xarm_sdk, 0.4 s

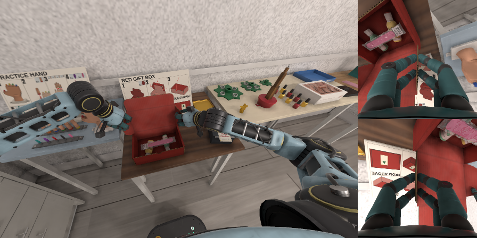R 537 -134 173, 76 35 -54, -42 91 -1, 0, tips 19 -8 131, 19 5 130, -19 5 131, -19 -8 131. L 535 125 186, 33 -15 -93, 42 91 1, 0, tips 19 7 130, 19 -7 130, -19 -7 130, -19 7 130. Base. Head -15 46. Camera 131 -21 587, 67 -18 -72, -26 -97 0
right.set_servo_cartesian([536.6, -133.7, 172.8, -178.6, 57.1, -153.9])
right.set_gripper_position(0)
right.move_thumb(18.5, -8.3, 130.6)
right.move_index(18.6, 5.4, 129.9)
right.move_middle(-18.6, 5.4, 131.2)
right.move_ring(-18.6, -8.0, 130.8)
left.set_servo_cartesian([535.2, 125.4, 186.1, 179.6, 21.1, 154.8])
left.set_gripper_position(0)
left.move_thumb(18.5, 7.0, 130.4)
left.move_index(18.6, -6.6, 130.0)
left.move_middle(-18.6, -7.1, 130.4)
left.move_ring(-18.6, 6.8, 130.4)
base.move(0.0, 0.0, 0.0)
head.move(-14.8, 45.7)

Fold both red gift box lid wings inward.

right.set_servo_cartesian([531.2, -119.8, 171.0, -179.8, 59.3, -175.1])
right.move_thumb(18.6, 2.8, 125.8)
right.move_index(18.6, -7.6, 123.9)
right.move_middle(-18.6, -12.9, 121.5)
right.move_ring(-18.6, 7.9, 123.0)
left.set_servo_cartesian([527.5, 111.0, 184.6, 179.7, 23.3, 174.1])
left.set_gripper_position(2)
left.move_thumb(18.6, -4.2, 125.2)
left.move_index(18.6, 8.8, 122.1)
left.move_middle(-18.6, 9.5, 121.6)
left.move_ring(-18.6, -7.2, 123.3)
